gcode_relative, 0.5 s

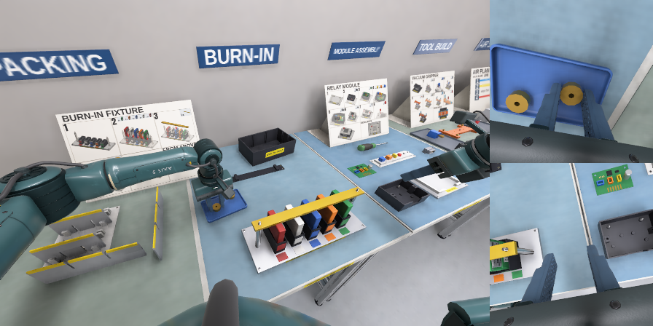R 410 -486 179, 49 13 -86, 25 -97 0, 40. L 483 49 24, 1 0 -100, -35 94 -1, 27. Base. Camera 115 -9 484, 78 -8 -62, -10 -100 0

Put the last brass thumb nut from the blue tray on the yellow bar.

T1 G91 G1 X7.6 Y30.0 Z-3.1 A-6.1 B0.9 C10.4 S36.6
T2 G91 G1 X-1.5 Y1.6 Z30.1 A0.0 B0.0 C0.0 S11.5
